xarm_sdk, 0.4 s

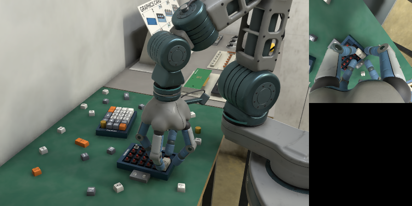R 381 -14 51, 0 0 -100, 35 94 0, 41, tips 0 -29 157, 29 0 157, 0 30 157, -29 0 157. Base. Camera 405 638 530, 0 -89 -46, -100 -1 1
arm.set_servo_cartesian([381.2, -14.3, 50.9, 179.8, 0.0, 159.4])
arm.set_gripper_position(216)
arm.move_thumb(0.0, -29.5, 157.4)
arm.move_index(28.6, 0.0, 157.2)
arm.move_middle(0.0, 30.2, 157.5)
arm.move_ring(-28.5, 0.0, 157.1)
base.move(0.0, 0.0, 0.0)

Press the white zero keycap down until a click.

arm.set_servo_cartesian([381.0, -14.4, 54.3, 179.9, 0.0, 159.4])
arm.set_gripper_position(110)
arm.move_thumb(0.0, -21.4, 157.5)
arm.move_index(22.7, 0.0, 157.3)
arm.move_middle(0.0, 23.0, 157.6)
arm.move_ring(-22.6, 0.0, 157.2)
base.move(0.3, 0.0, 0.0)
